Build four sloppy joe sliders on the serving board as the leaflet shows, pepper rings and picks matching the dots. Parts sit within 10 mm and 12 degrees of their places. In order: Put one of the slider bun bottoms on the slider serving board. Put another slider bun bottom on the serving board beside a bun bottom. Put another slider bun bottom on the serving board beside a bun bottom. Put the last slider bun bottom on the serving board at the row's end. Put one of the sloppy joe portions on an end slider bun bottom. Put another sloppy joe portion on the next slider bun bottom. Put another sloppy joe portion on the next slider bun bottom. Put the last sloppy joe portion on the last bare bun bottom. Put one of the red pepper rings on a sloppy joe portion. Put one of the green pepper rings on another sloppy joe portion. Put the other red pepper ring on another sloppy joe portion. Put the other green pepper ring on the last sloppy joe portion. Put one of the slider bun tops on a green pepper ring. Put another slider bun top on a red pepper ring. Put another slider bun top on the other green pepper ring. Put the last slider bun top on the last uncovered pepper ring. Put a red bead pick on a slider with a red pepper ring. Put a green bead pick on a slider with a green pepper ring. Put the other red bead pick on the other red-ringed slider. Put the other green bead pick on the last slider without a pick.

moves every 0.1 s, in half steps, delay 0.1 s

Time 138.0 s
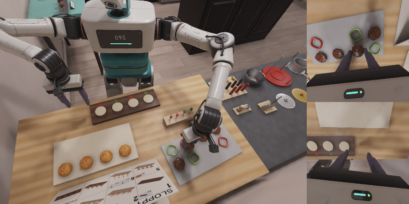C557 R411652343501600500401501483074e346583380 L543673306501600499408500460049e569588375

R397464479501512502500 L397496540
R400464480499510503500 L397494540
R406470481499510503500 L397494540
R430482484499508503500 L398496539
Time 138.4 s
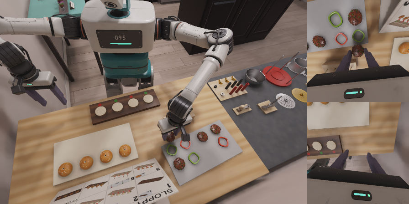C557 R390644339501600500400501491074e337588391 L520672315501600500408501460049e564583373

R455494489501506502500e489502517 L398496539e457480483
R479500494 L398496539e450478483
R494500499 L398496539e446482480
L397496540e445486482
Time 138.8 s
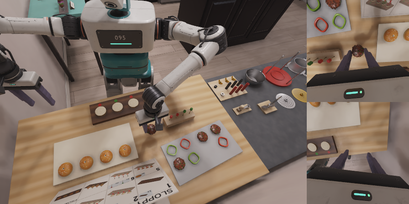C557 R384644337501600501400501494074e335589394 L497671324501600500408501460049e553579368

L397494540e440488482
L399496540e434490484
L398494539e431490486
L398494539e427492488
